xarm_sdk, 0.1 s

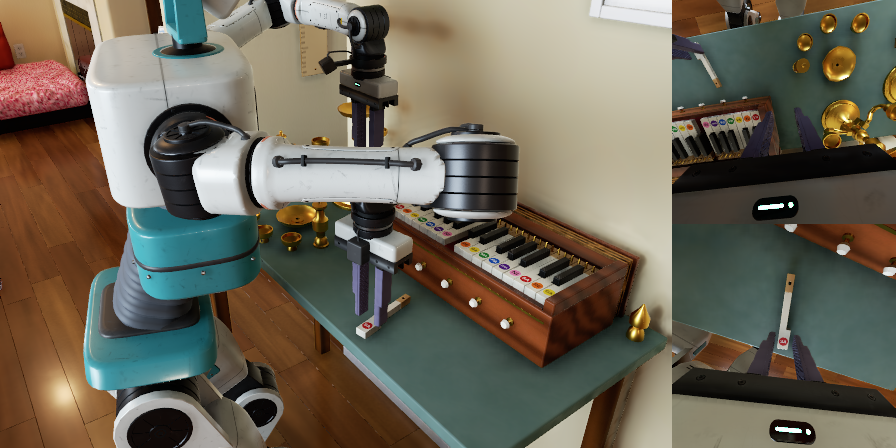R 310 -124 38, 0 0 -100, 48 -88 0, 32. L 400 150 209, 0 0 -100, -28 96 0, 40. Base. Camera 27 -876 658, 25 84 -48, 96 -29 -2
right.set_servo_cartesian([310.0, -124.1, 38.3, -179.7, 0.1, 28.7])
right.set_gripper_position(216)
left.set_servo_cartesian([400.3, 150.3, 209.2, 180.0, 0.1, -163.5])
left.set_gripper_position(264)
base.move(0.0, 0.0, 0.0)

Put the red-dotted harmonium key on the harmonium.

right.set_servo_cartesian([310.1, -125.0, 24.3, -179.7, 0.1, 28.7])
right.set_gripper_position(3)
left.set_servo_cartesian([400.4, 150.3, 209.3, 180.0, 0.2, -163.5])
